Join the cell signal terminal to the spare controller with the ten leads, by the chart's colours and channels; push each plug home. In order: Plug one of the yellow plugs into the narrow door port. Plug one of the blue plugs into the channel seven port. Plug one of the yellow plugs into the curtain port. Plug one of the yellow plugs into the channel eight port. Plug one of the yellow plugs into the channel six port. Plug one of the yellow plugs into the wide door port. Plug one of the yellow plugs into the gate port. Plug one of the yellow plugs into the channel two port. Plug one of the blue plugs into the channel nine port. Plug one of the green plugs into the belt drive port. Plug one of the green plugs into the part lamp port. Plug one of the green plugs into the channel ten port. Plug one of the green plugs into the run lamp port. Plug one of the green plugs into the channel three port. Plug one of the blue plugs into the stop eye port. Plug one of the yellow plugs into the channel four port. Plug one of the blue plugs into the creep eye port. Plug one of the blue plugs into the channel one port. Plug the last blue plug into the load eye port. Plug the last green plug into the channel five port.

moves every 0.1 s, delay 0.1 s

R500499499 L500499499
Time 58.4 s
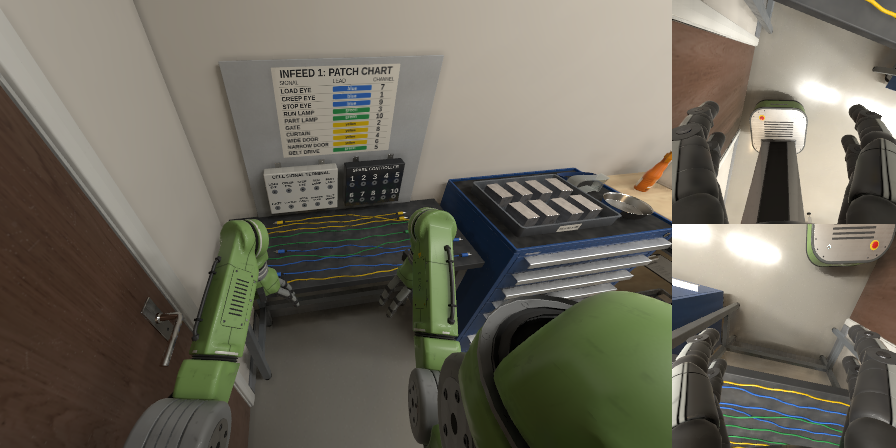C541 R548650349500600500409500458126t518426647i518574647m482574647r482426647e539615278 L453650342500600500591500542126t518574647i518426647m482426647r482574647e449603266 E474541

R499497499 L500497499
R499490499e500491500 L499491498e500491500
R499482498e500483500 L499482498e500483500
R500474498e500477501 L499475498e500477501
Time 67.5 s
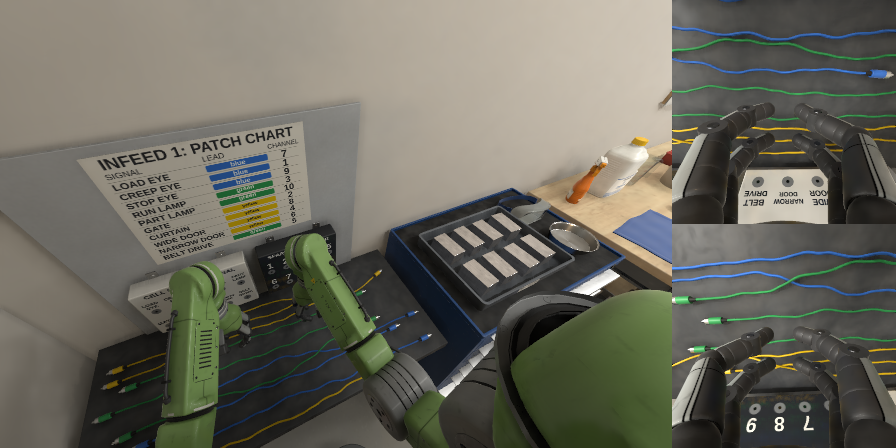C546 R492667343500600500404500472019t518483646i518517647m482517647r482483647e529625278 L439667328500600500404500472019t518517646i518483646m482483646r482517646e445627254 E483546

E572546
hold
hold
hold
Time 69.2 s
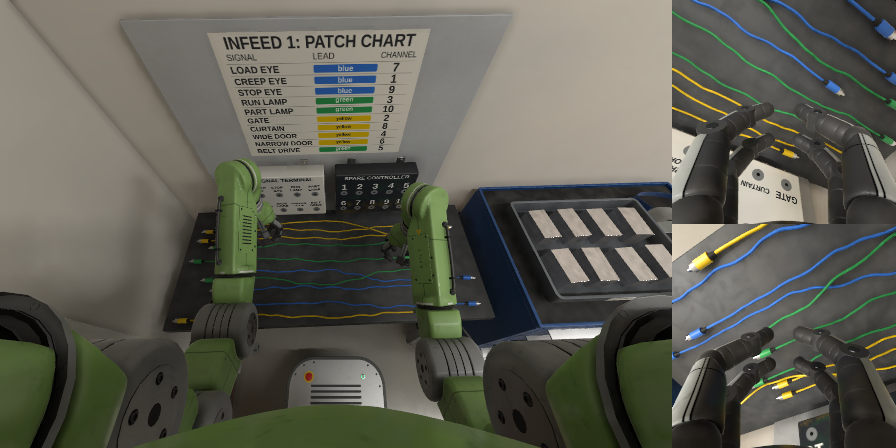C557 R548671330499600500412499548019t518483646i518517647m482517647r482483647e547627256 L441666348501600499417500444020t518517646i518482646m482483646r482517646e446626275 E500557

R535510480499522499500 L455503507500473501500
R535510480499522500500 L455503507501473501500
R535510480499522500500 L455503506501474501500
R536510479499522500500 L455502506500474501500
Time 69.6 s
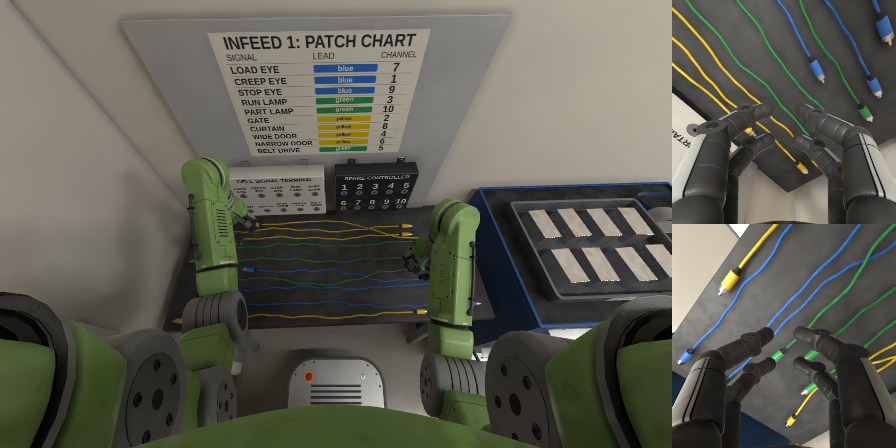C557 R564675321498600499435500576019t518483646i518517647m482517647r482483647e548630249 L419668352500600500449500414020t518518646i518482646m482483646r482517646e439627280 E500557

R536510479500522499500e498501490 L455502506500474501500
R536510480500522499500e498502492 L455503507500473501500e489499508
R535510480499522499500 L455504507501474501500
R536510480499522500500 L457508511500475500500
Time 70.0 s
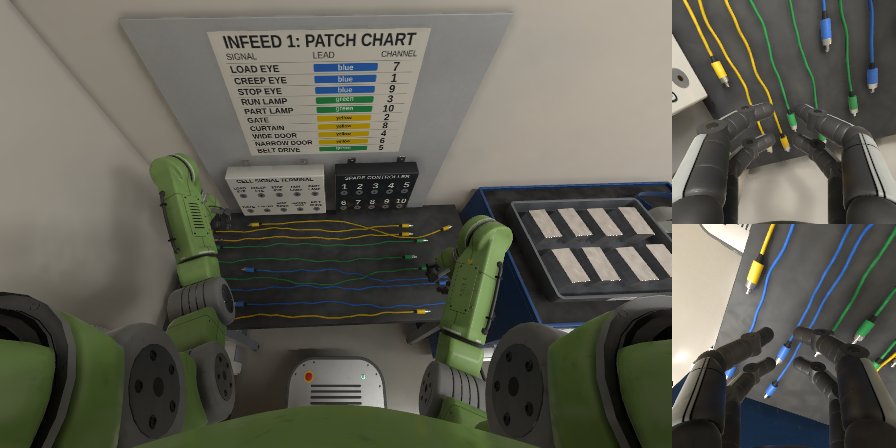C557 R578679313497600499458500591019t518483646i518517647m482517647r482483647e547631246 L403669355500600499480499402020t518518646i518482646m482483646r482517646e431625286 E500557

R535510480500522500500 L461514517500477500500
R533509482500520500500 L474524523501485500500
R529508484499518499500 L489531527501494499500
R523506487499514499500 L498528523501499499500
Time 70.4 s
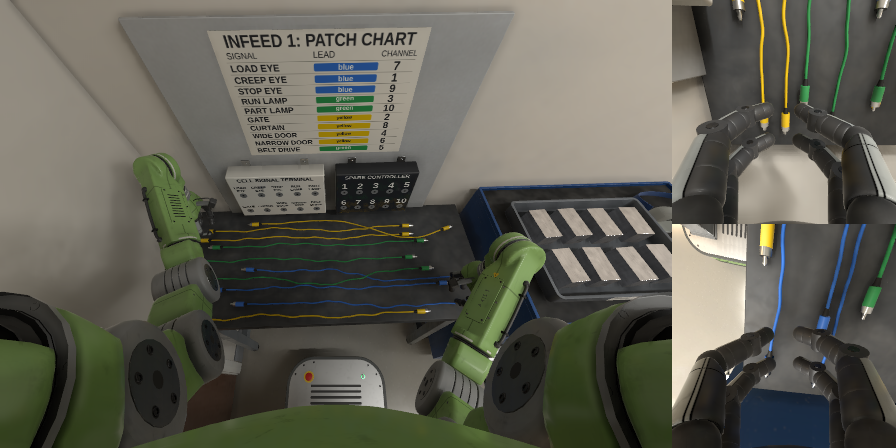C557 R591682306497600500487500599019t518483646i518517647m482517647r482483647e547633246 L391679364502600498503498400020t518518646i518482646m482483646r482517646e424622296 E500557

R516505491500509500500 L501519516
R508502494500505500500 L502509508
R503500497 L502502502502501500500
hold
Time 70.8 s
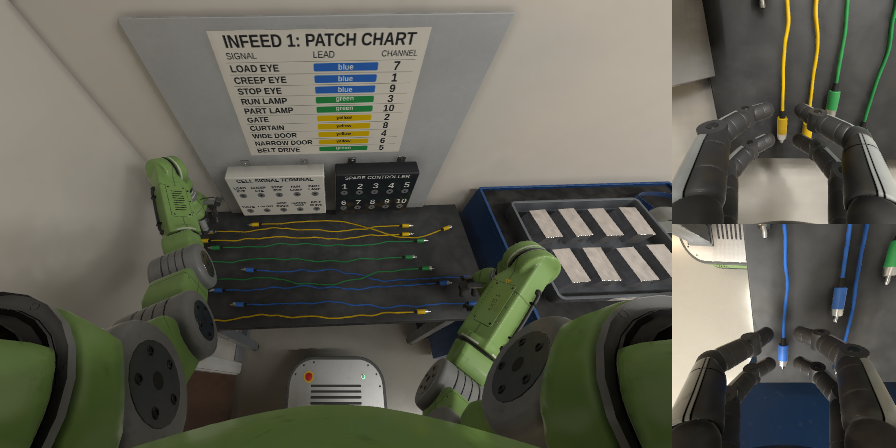C557 R595684303496600500496500600019t518483646i518517647m482517647r482483647e547633246 L391684369503600499503499400020t518518646i518482646m482483646r482517646e423620299 E500557

hold
hold
hold
L501499500
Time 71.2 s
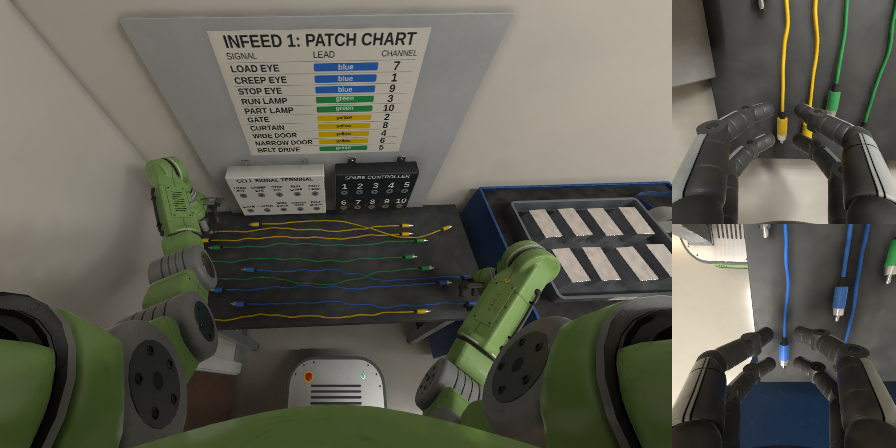C557 R595684304497600500496500600019t518483646i518517647m482517647r482483647e548633246 L391684369503600500503500400020t518518646i518482646m482483646r482517646e423620299 E500557

L502499500
hold
hold
hold
R500506499500502500500 L501505499500499500500
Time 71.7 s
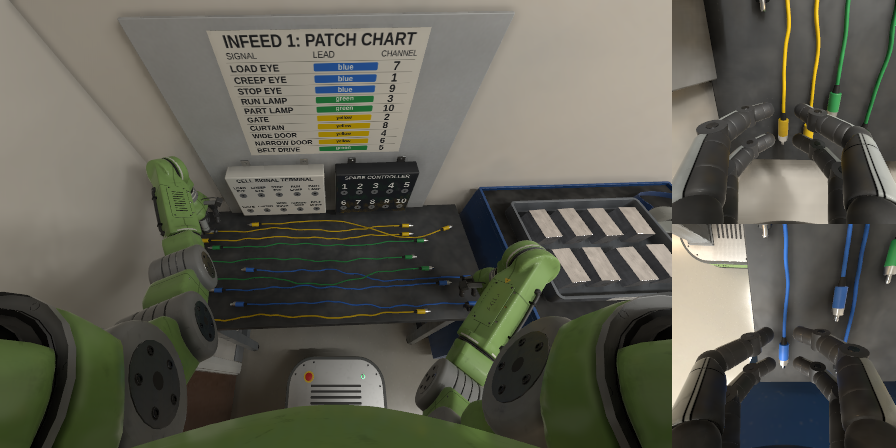C557 R595684304497600500496500600019t518483646i518517647m482517647r482483647e548633246 L392684369503600500503500400020t518518646i518482646m482483646r482517646e423620299 E500557

R500512499500504500500 L501512500
R500515499500504500500 L502516500500499500500
R501516499500503500500 L501516499
R501515499 L501514499
